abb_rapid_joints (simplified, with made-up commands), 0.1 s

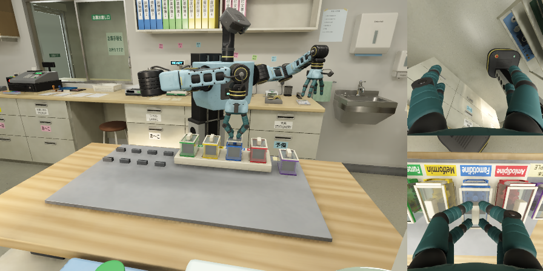R joints 96 71 -86 129 97 -96 15, 371 -247 991, 0 0 -100, 74 68 0, 8, tips 18 -11 130, 19 13 130, -19 12 130, -19 -11 130. L joints 116 102 -88 125 -78 116 -65, 301 420 1065, 0 0 -100, 0 -100 0, 112, tips 19 66 131, 19 -66 131, -19 -66 131, -19 66 131. Torso joints 674. Base. Camera 961 -855 1281, -74 58 -34, 61 79 0
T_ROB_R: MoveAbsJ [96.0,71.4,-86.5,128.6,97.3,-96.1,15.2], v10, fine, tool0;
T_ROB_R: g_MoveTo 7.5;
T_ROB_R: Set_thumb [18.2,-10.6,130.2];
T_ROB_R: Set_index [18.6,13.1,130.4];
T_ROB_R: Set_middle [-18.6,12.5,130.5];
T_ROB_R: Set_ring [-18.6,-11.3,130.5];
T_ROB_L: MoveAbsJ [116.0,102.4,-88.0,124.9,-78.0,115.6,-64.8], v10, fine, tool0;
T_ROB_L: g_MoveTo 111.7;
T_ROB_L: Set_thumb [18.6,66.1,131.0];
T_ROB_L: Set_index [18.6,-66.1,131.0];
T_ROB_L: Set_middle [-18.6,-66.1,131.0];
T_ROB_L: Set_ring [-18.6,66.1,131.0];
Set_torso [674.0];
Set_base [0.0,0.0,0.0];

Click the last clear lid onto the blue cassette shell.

T_ROB_R: MoveAbsJ [95.8,71.6,-86.6,128.8,97.0,-95.8,15.0], v10, fine, tool0;
T_ROB_R: g_MoveTo 0.0;
T_ROB_R: Set_thumb [18.2,8.7,119.5];
T_ROB_R: Set_index [18.6,-15.6,113.1];
T_ROB_R: Set_middle [-18.6,-16.8,113.0];
T_ROB_R: Set_ring [-18.6,17.6,113.5];
Set_base [-0.1,-0.2,0.0];
